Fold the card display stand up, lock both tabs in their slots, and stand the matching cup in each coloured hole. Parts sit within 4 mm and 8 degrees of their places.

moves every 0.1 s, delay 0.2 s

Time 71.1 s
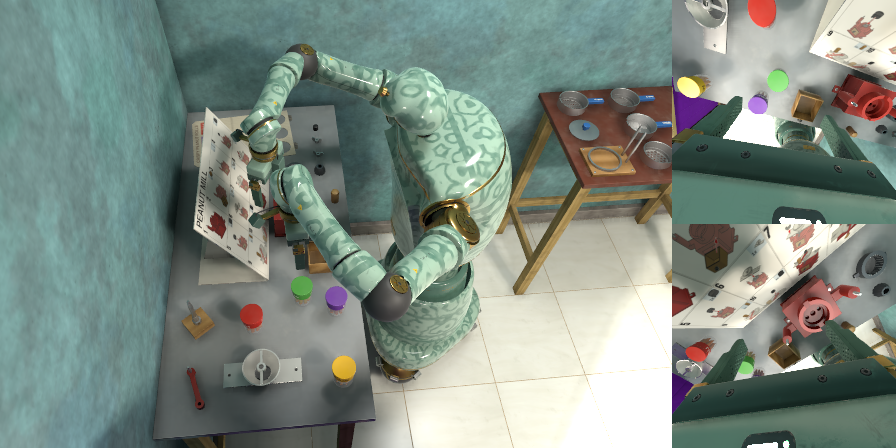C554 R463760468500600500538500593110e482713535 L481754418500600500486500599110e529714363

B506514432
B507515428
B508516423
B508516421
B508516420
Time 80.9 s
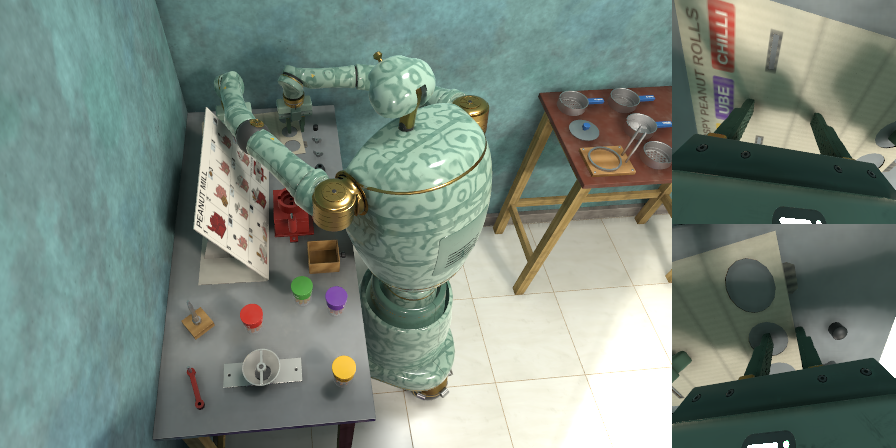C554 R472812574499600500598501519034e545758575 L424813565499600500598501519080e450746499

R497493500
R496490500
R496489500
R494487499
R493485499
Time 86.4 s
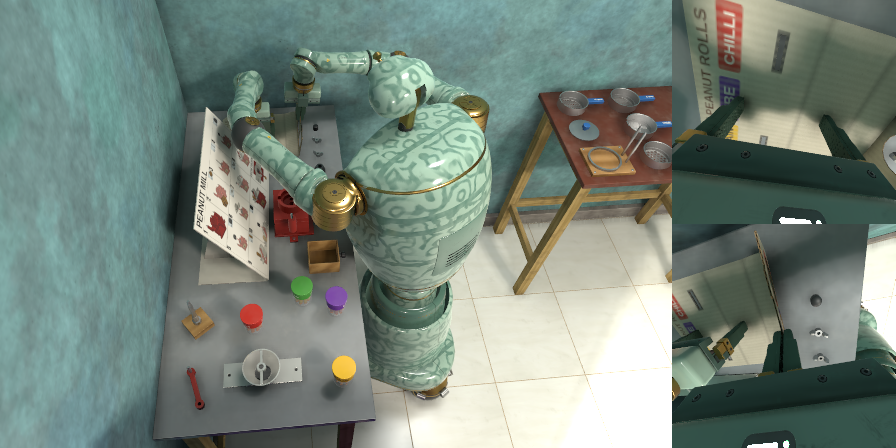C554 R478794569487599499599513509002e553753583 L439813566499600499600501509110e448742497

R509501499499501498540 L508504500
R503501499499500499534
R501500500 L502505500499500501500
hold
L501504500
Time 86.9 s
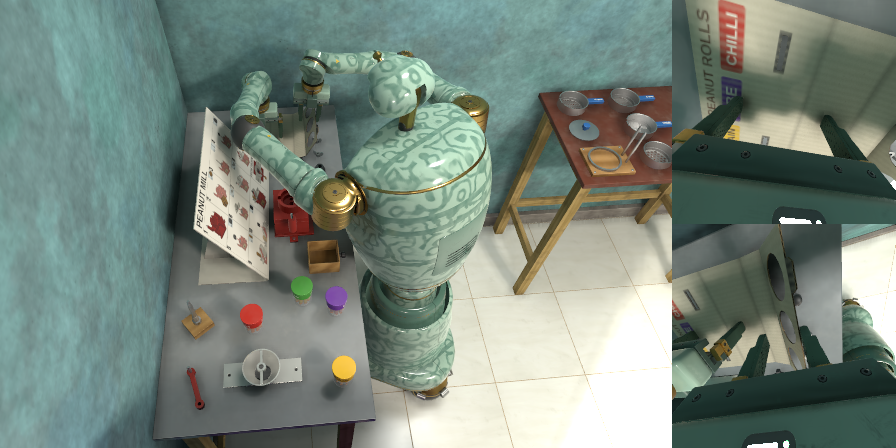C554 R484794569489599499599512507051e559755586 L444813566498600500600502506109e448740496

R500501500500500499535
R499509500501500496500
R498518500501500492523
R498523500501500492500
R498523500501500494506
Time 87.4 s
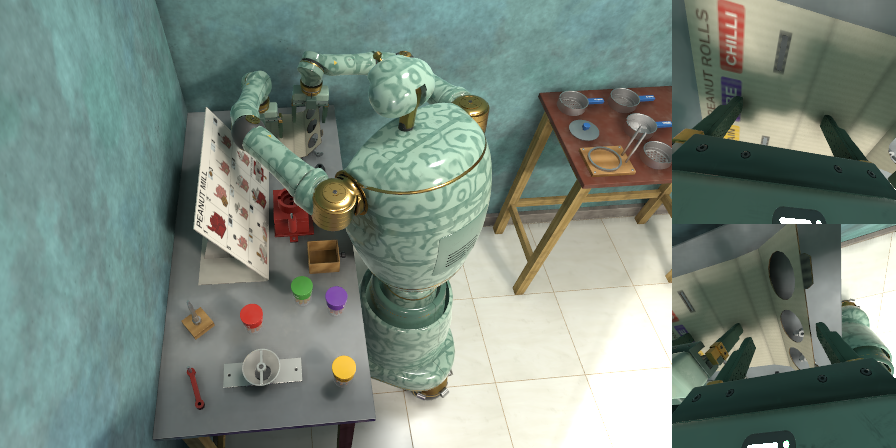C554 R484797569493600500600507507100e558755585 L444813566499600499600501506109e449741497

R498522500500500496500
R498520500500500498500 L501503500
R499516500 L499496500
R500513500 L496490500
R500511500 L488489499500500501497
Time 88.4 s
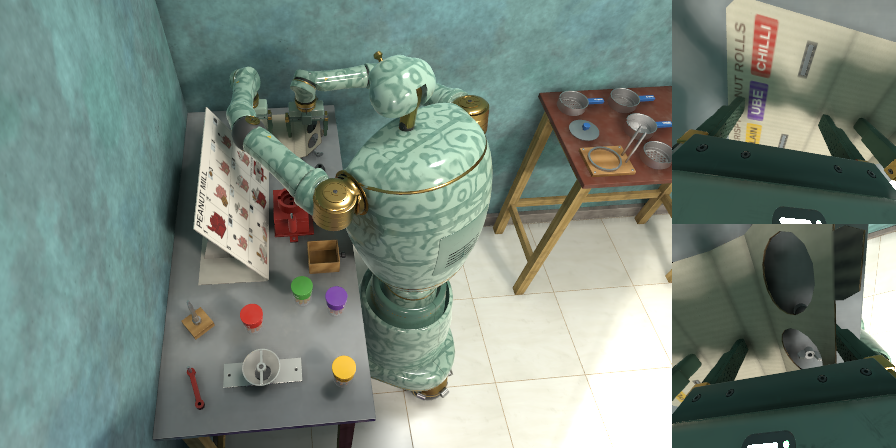C554 R482812569500600500600500506109e553760581 L435810566500600499600500506100e448741497

R501506499500500497500 L487500500
hold
hold
hold
L501507500
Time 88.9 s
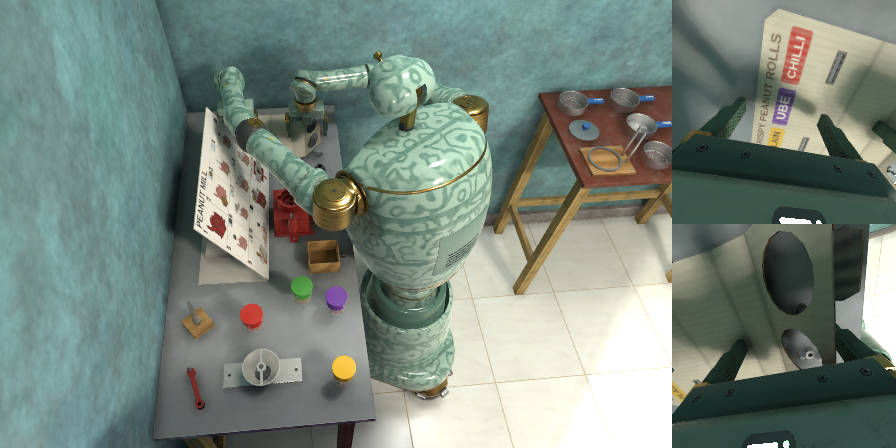C554 R482812569499600500600501506109e553761581 L427810565503600500600497506100e450745499

L502513500500499500500
L503512500
L504507500
L506503501
L510503501
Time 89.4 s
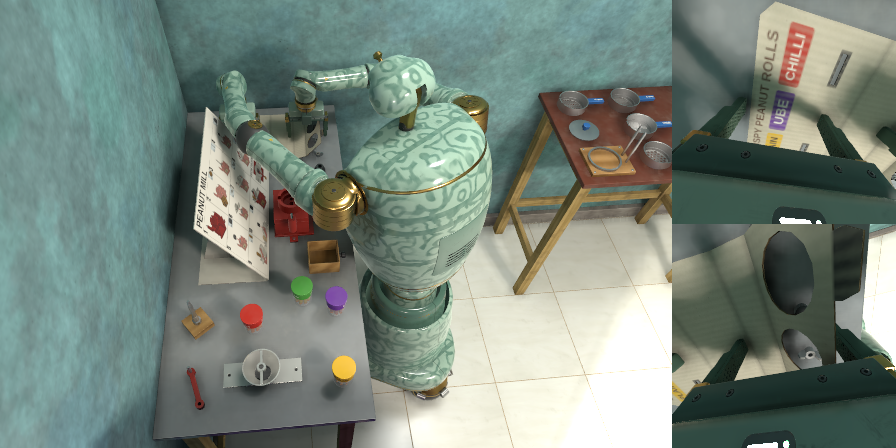C554 R482812569499600500600501506109e553761581 L428814565502600500600498507100e450747498

L509502500
L505500500
L505498500
L505494501500500497500
L506489501
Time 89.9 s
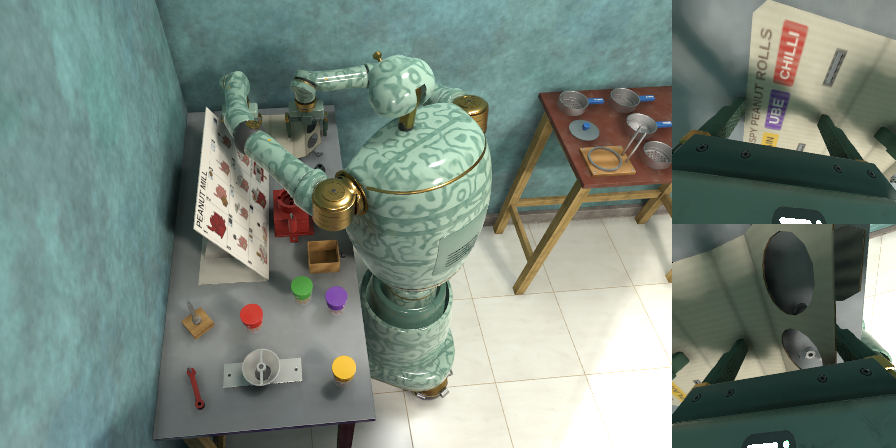C554 R482812569500600500600500506109e553761582 L429814565501600500600499507101e449746497

L506485501
L508482501
L510480501
L512479502
L511480502
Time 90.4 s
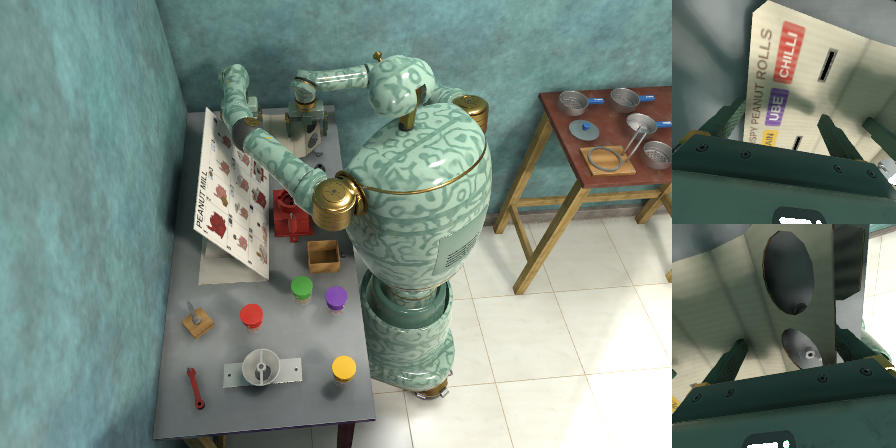C554 R482812569500600500600500506108e553761581 L430806565502600499600498507101e448743497

L502485501500501496500
L491492501501501495500
L485508500501500496500
L486523498500500497500
L493531499500500498500
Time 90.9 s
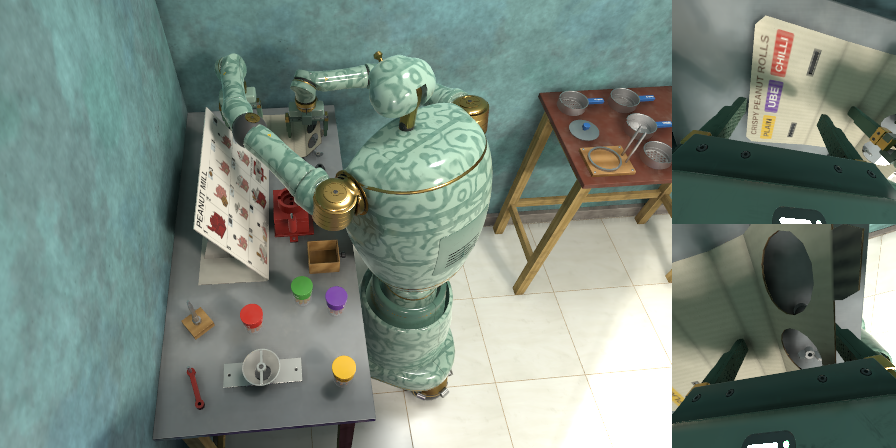C554 R482812569499600500600501506109e553761581 L430799566506600500600494507100e449739497

L500532501
L504522501
L506509500
L506502500
L506499500
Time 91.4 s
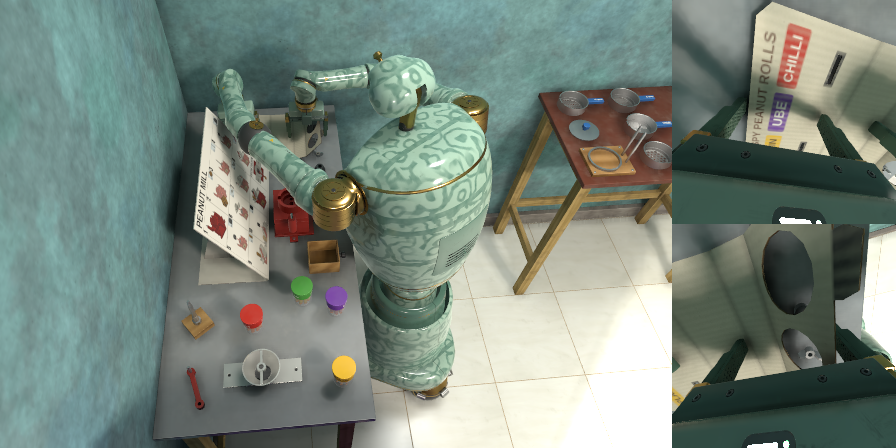C554 R482812569499600500600501506109e553761581 L429812566509600500599491507100e451748500

L506494501
L507487501
L509478501500500498500
L512472502500500496500
L517468502500500495500
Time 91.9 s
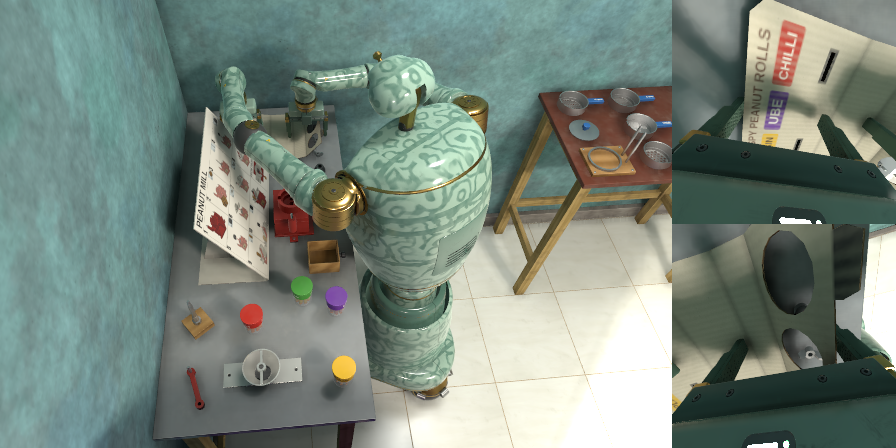C554 R482812569500600500600500506108e553761582 L430808565507600500599493507101e449746497

L522467503500501494500
L526469503501501495500
L528474503501501495474
L527481503500500493500
L522491502500500491460e499504500
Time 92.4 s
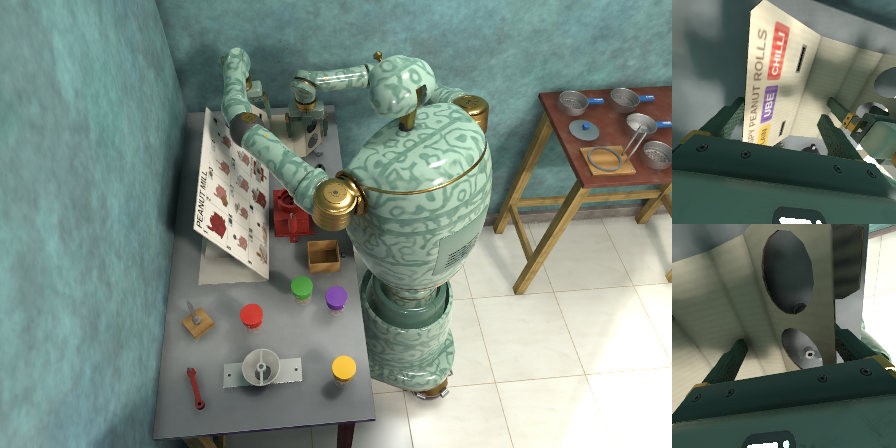C554 R482812569500600500600500506109e553761581 L439792566513599501599487507098e448737496

L513503501501501493465e497510500
L502512500500500495468e499511500
L497513500
L495514500500500499500
L496509500
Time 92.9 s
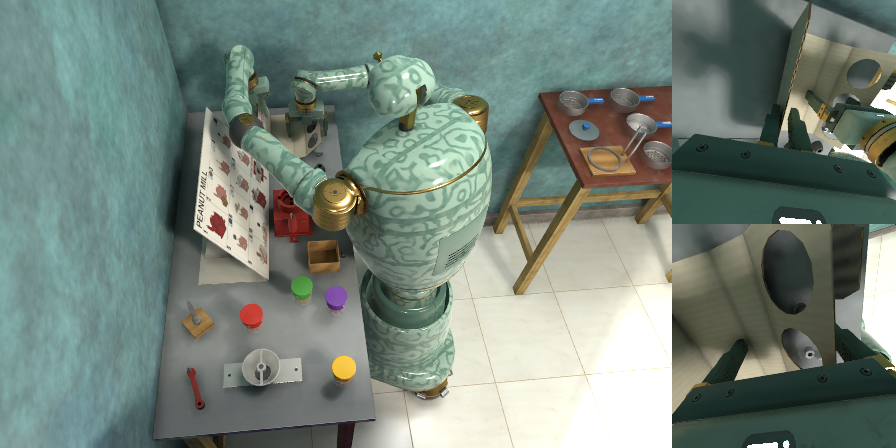C554 R482812569500600500600500506109e553761582 L447791567524597501597476507013e447738495

hold
hold
hold
L499500500500500500496
hold
L499500500500500500497
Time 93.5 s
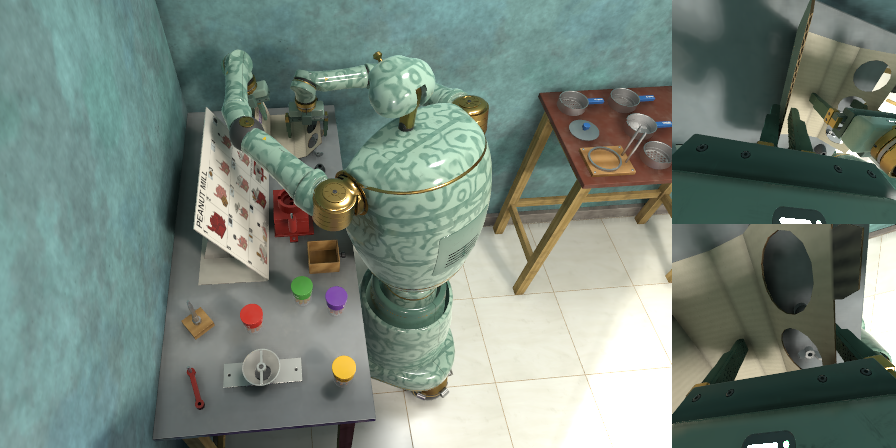C554 R482812569500600500600500506109e553761582 L446794567524597501597476507013e447740495

hold
L500500500500500500497
hold
hold
L500500500500501500505
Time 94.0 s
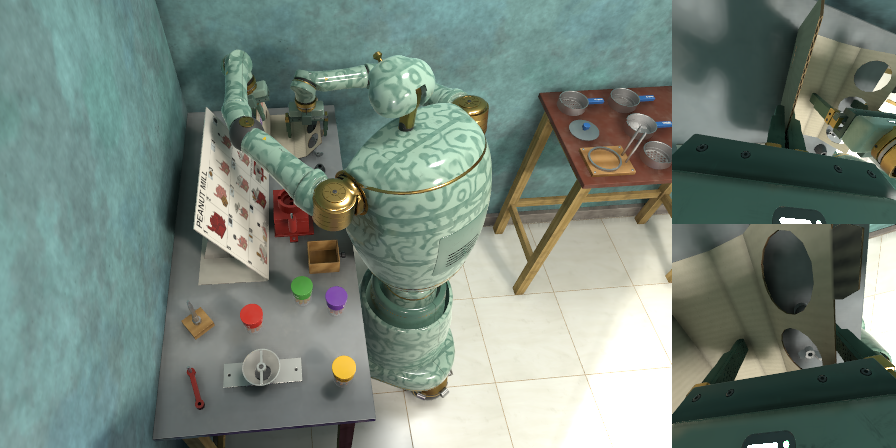C554 R482812569500600500600500506109e553761582 L445794567524597501597476507002e447740495

hold
hold
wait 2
R499493501
R498478502500499499490e496488500 L499500500500500499500
R497463506500498505500e505485506 L494500499500499500500
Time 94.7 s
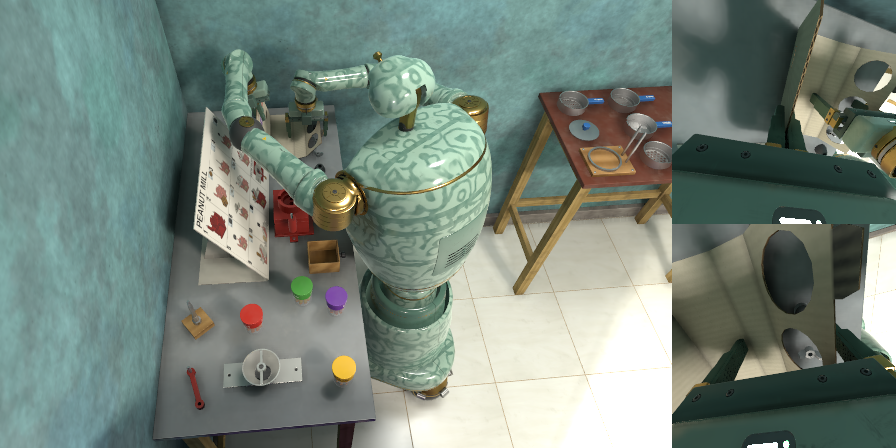C554 R482812569500600500600500506109e553761582 L445794567523597501597477507002e447740495

R498458511499497511479e515486512 L489500497500497501500
R498463515498496515500e522494515 L483500496500496501500
R499473517498495517482 L478501496500495500500
R505486518497495518500 L476501496500495501500
R511496519497495518484 L477499496500495501500
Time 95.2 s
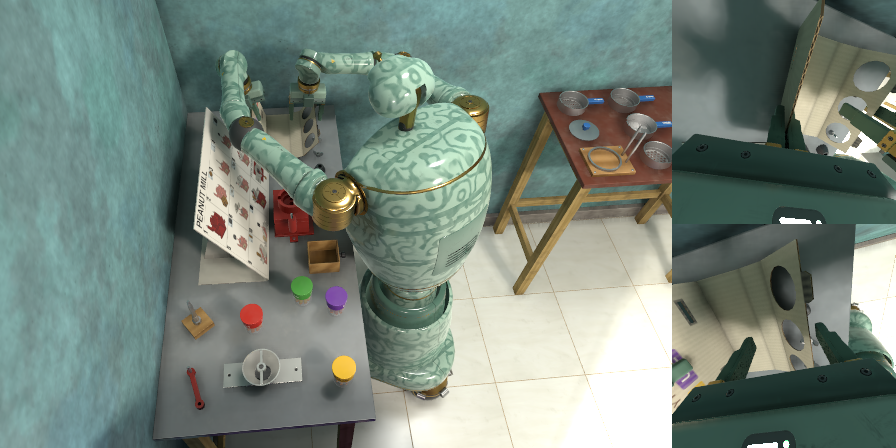C554 R481795573486599499598514511083e558755586 L441794566524597502596476510002e447740495

R514506517497496518500 L481499497500496501500e504506504
R513513514496497518500 L486500498500497501500e504506504
R505524508496498516500 L492501499500498501500e503503502
R495530501497499513500
R487528496498500509500
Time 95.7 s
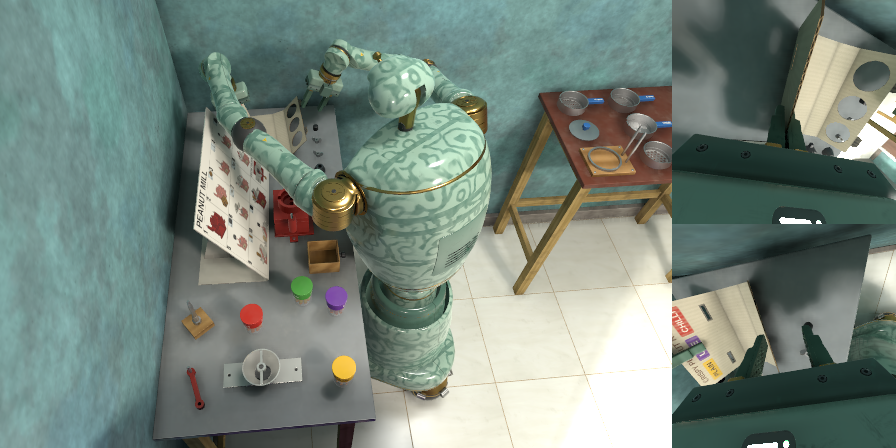C554 R486794583454588492587547517049e580768592 L430794564525597503595475518002e449743497

R483520495499500505497
R488510496
R496503498500500501500
hold
hold
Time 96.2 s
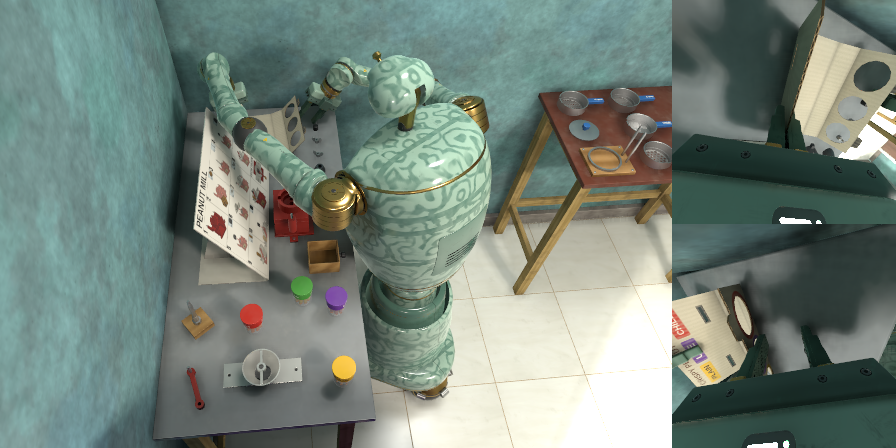C554 R480806583442580488579560516046e582780587 L429794564524597504595475519002e449743498

hold
hold
R490497498500501500500
R481494497500501500516
R477491496501501500500
R476490495501501500511e475494494
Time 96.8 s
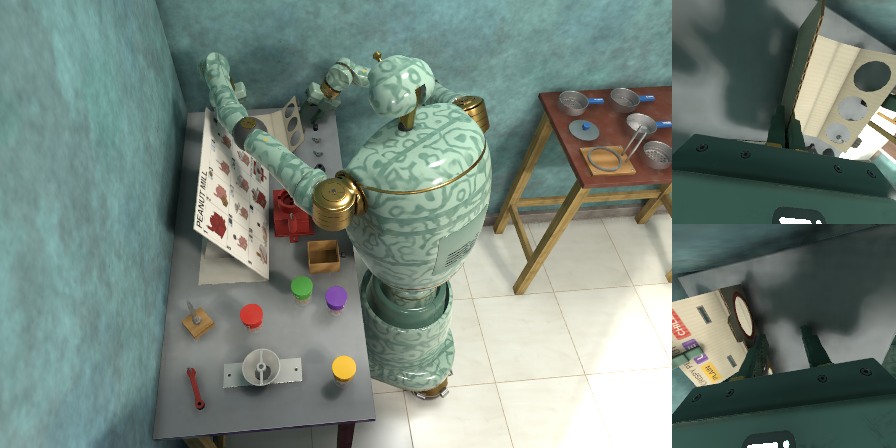C554 R478805582441580488578560515046e581780587 L429794564524597503595476519002e449743498

R473492494e471495491
R472495494
R472500494
R473503495500500500494
R477504495
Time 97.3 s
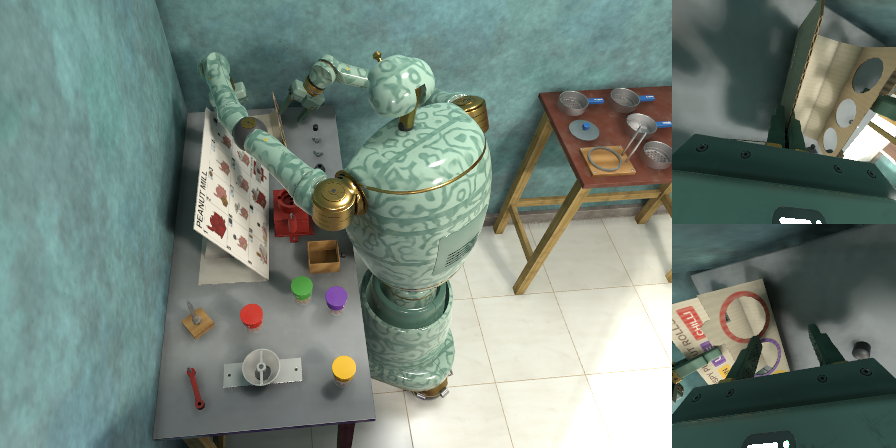C554 R465801580441580489579560514065e567777584 L429794564523597504595477519002e449743498

R480504496501500500490
R484503497
R486503497500500500491
R488503497500500499500
R490502498
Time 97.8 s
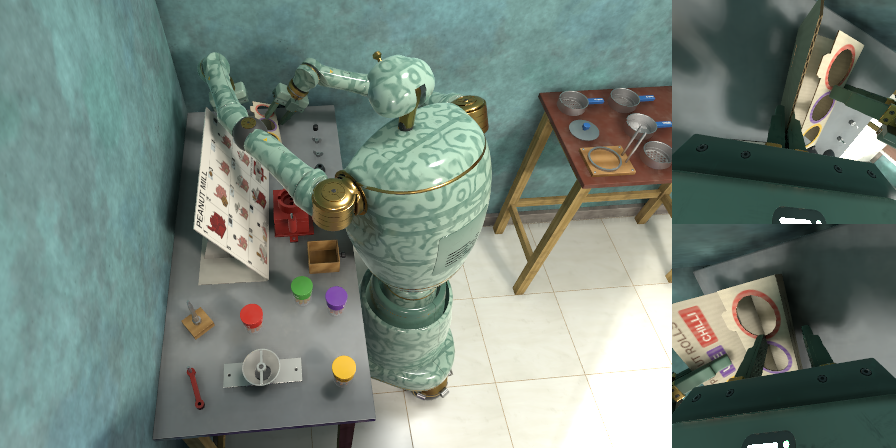C554 R453803578441580489579560515049e556774578 L429794564523597504595477519002e449743498

R494501498501500499500
hold
hold
R500500500500500498500
R500500500501500497500
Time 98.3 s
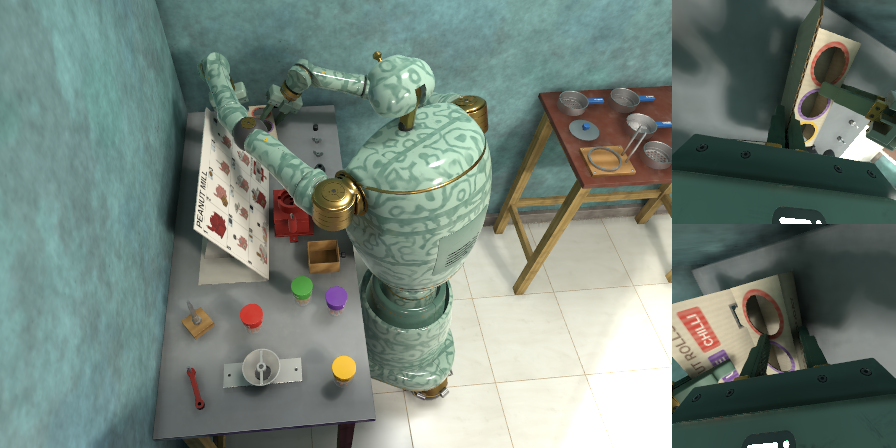C554 R449804577443581489580558515041e551772576 L429794564523597504595477519002e449743498

R499500500501501498500
R500500500
R500500500500500500500
hold
hold
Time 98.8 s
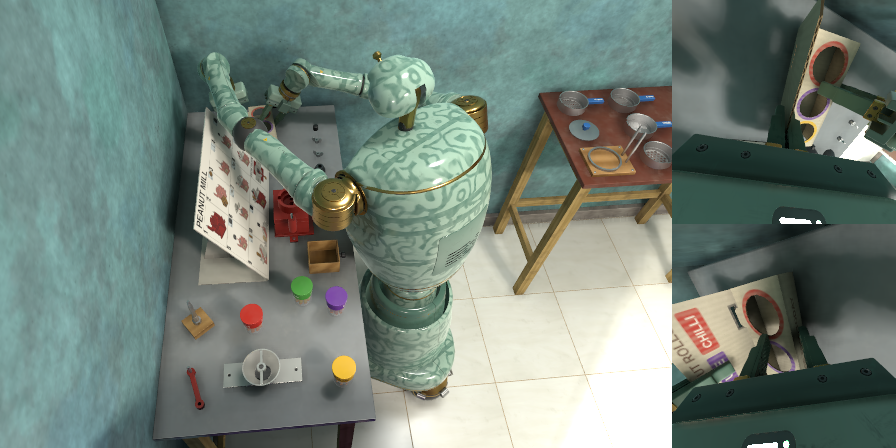C554 R448804577445583490582556515041e550771575 L429794564523597504595477519002e449743498

L503499500500501503500
L506499500499501506500
L507500501498501508500
L508500501498501508500
L508500500498500508500
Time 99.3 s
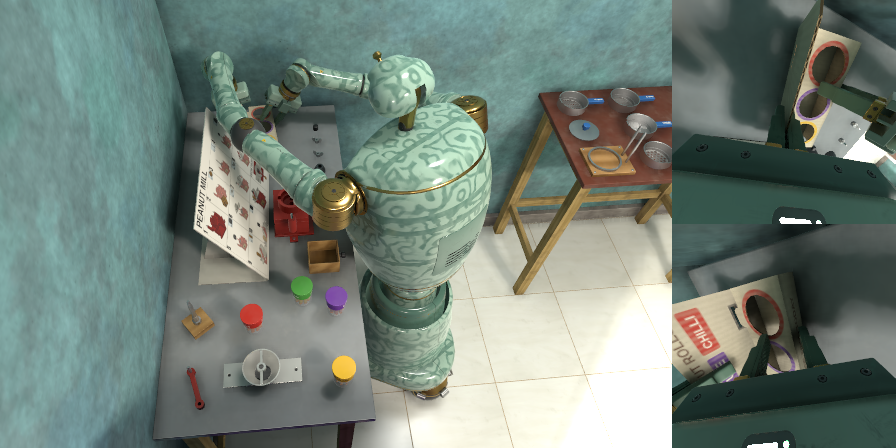C554 R448804577445583490582556515041e549771575 L430794564518598503596482519002e448742496

L508500500498501507500
L507501500499501506500
L507501500499501506500
R498500500
R496500499 L503501500500501500500
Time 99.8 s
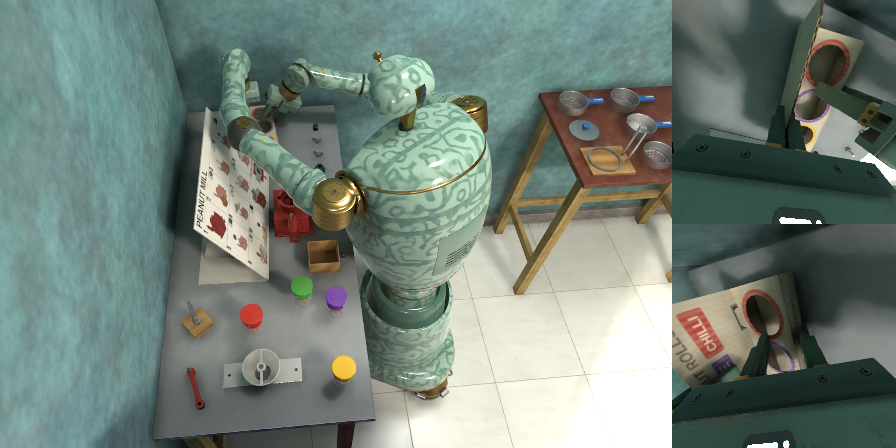C554 R448804577445583490582556515041e550771575 L433793565502600500598498520002e446739494

R495500499
R495501499
R495501499
R494501499
R494501499
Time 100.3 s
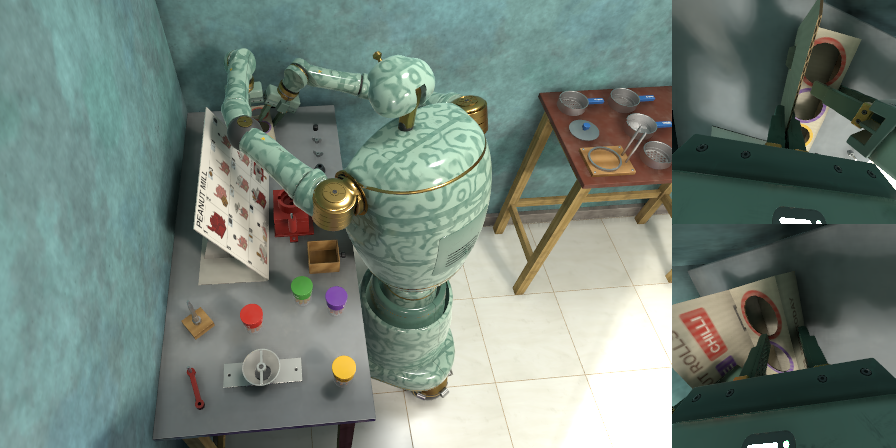C554 R447804577446583490582555515041e548770574 L434793565498600499598502520002e446739494

hold
hold
R497501499
R499500499500500503500
R502500499500500505500
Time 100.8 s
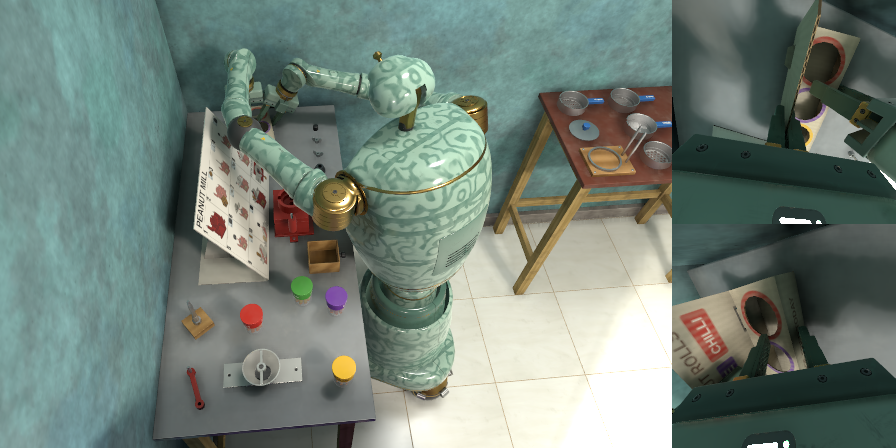C554 R446804577446584490582555515041e547769574 L434793565497600498598503520002e446739494

R504499500499500505500
R505499500499500505500 L503501500
R505498501499500505500
R505498501499500504500 L501501499500500499500
hold
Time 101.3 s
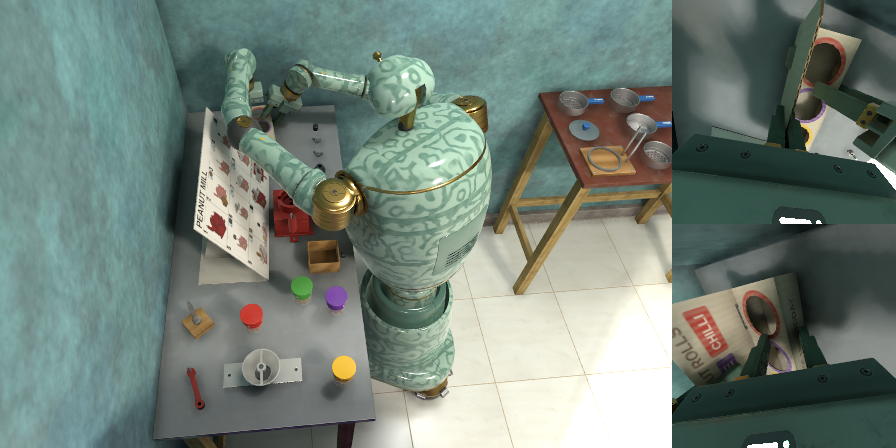C554 R448804577441580489578560515040e551773576 L434793565498600499598502519002e446739494

hold
hold
R505492500500500499500 L496501499
R509484501500500497500e502493506 L492501499
R512478502501500495500e502487508 L489500499
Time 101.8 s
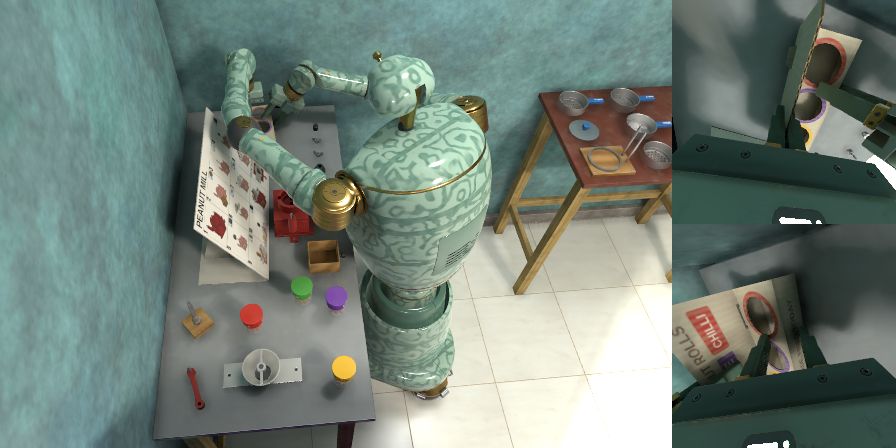C554 R449803577439578489577562515040e554774577 L434793565499600499598502519002e446739494

R513476502501500494500e502482509 L489500499500500500522
R512478502501500495500e502482508
R510483502501500496500e501486505 L498499499
R506490501 L500489499
L500478499
